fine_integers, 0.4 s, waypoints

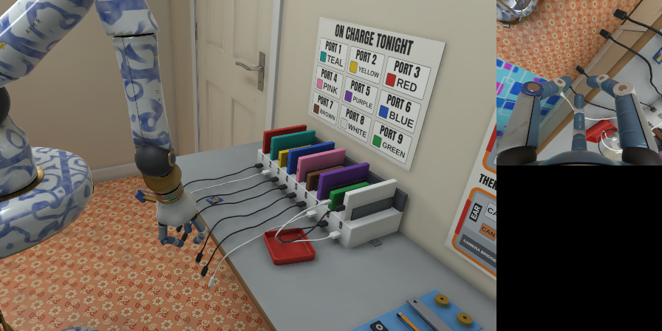R 404 -123 805, 27 15 -95, 95 15 29, 28, tips 0 -22 146, 19 11 146, -19 11 147. Base. Camera 198 -784 1367, 42 77 -47, 89 -46 4
40407,-12309,80508,19326,22955,4428,2758,0,-2195,14625,1889,1070,14622,-1875,1096,14670,0,0,0

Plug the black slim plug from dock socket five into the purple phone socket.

40870,-12515,79321,18372,23979,4951,1964,0,-2078,14624,1779,972,14621,-1664,999,14669,1,2,0
